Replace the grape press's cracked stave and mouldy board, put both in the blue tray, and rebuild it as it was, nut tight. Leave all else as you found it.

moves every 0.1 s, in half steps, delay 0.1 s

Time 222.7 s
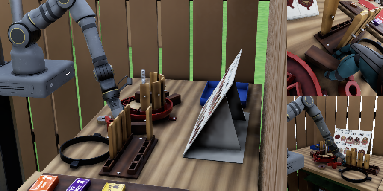C521 R478663601534592520502521402035t512515605i520563606m505563606e430551649

Rt500505500i500494500m500494500
Rt500499500i500496500m500499500
Rt501515496i499493498m500493497
Rt503531489i498486495m500486494
Rt505541481i497481493m499481491
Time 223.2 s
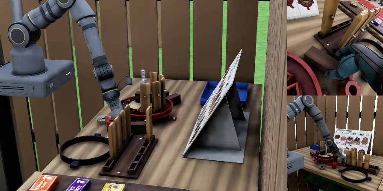C521 R478663601534592520502521402027t512518604i520558605m505559605e430551649

Rt505539482
Rt505539482i497479492m499480491
hold
R500498500
R498476500500502500500
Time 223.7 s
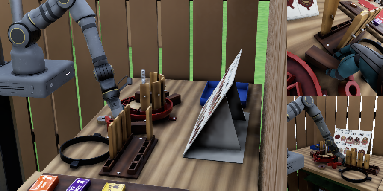C521 R478663601534592520502521402026t512520604i519558605m505559605e430551649

R496446502500504500500
R489412511502506500500
R480392526504508500500
R465390545506510498500
R452404564508510497500
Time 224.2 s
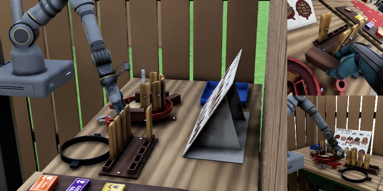C521 R475645605535591520498523403026t512520604i519558605m505559605e425541667

R446438588506512500500
R451474606504514502500
R482514610500518502500
R517542601496522502500
R562552576494524502500
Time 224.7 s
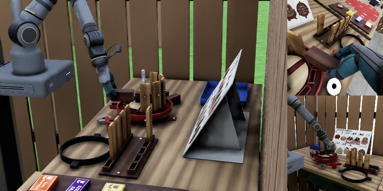C521 R468640626538591518486525404026t512520604i519558605m505559605e417540691

R590546554492524503500
R592532527494520502500
R575520511496514502500e530586530
R544510501
hold
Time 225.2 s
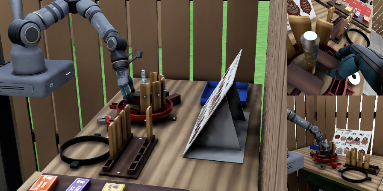C521 R485646633538592509473520406026t512520604i519558605m505559605e424563705

R504502498500500498500
hold
hold
R500502498500500496500
R500504496498500494500
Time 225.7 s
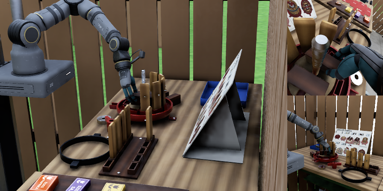C521 R486646633539592509473520406026t512520604i519558605m505559605e424563705

R498510496498500494500
R500516498
R500514500
hold
hold
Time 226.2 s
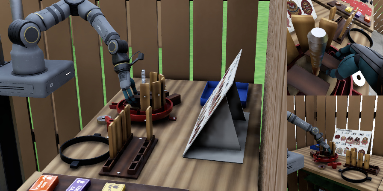C521 R486648633541591508474520406026t512520604i519558605m505559605e425563705

hold
Rt501521493i500489497m499489496
Rt499500500i500499500m500499500
Rt500499500i500501500m500501500
Rt500499500i499502500m500502500
Rt501500500i499502500m500502500
Rt501499500i500503500m500502500
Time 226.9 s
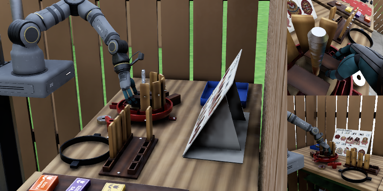C521 R486648633541591508474520406032t512516604i519560605m505561606e425563705

Rt501493500i500507500m500507500
Ri501505500
Rt500497500m500503500
hold
hold
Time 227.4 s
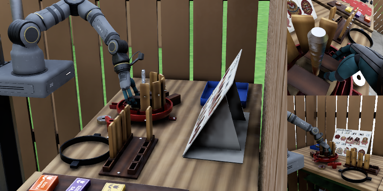C521 R486648633541591508474520406042t513512604i519566606m505567606e425563705

Rt500501500
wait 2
R500488498500498500500
R500464498500496500500
R500440502496488502500
R498426506490476507500
R498438522483466511500
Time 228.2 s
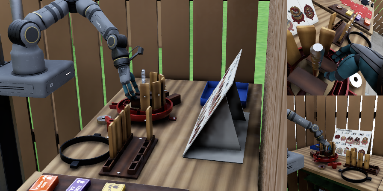C521 R486639633539592508480518404042t513512604i519566606m505567606e421558706

R497462546479460512500
R499492576479460510500
R503514600476458506500
R512530613476458504500
R523540621476458504500
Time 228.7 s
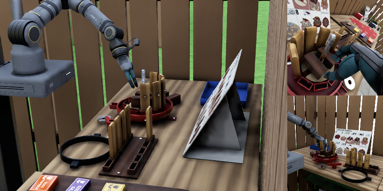C521 R486636650531595503510500401042t513512604i519566606m505567606e409559716

R534546616478460502500
R546554609478458502500
R557558594478458502500
R568562577478458502500
R574562557480458499500
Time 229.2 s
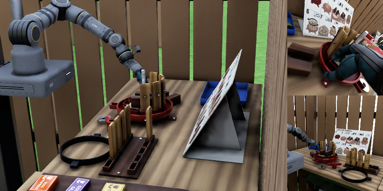C521 R496647672530595496541483410042t513512604i519566606m505567606e404575725

R575558535480456499500
R563548518480458497500
R545536507482460495500
R526522500486470495500
R512510499492482497500
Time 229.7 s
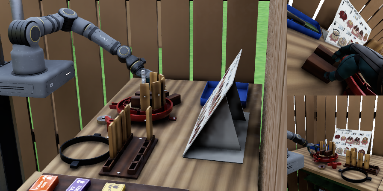C521 R509657677533594491565470430042t513512604i519566606m505567606e410584723

hold
hold
R500502498
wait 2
R498516498500502500500
R498530500500504500500
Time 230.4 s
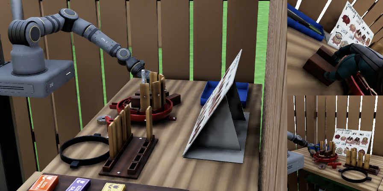C521 R509658677534594490567469432042t513512604i519566606m505567606e410585722

R498538500
R498536500
R498526500
hold
hold
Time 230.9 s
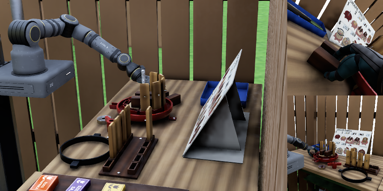C521 R509664678534594490566469432042t513512604i519566606m505567606e410591722

hold
Rt500503500i501497500m500497500
Rt500505500i501495500m500495500
Rt500505500i500495500m500494500
Rt500505500i500494500m500494500
Rt500504500i500494500m500494500
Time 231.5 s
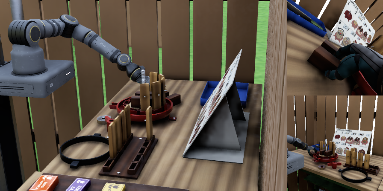C521 R509664678534594490566469432032t513516605i520561606m505561606e410591722

Rt499500500i500498500m500499500
Rt501516496i499492498m500493497
Rt503531489i498486495m500487494
Rt505540482i497480493m499481491
Rm499482492
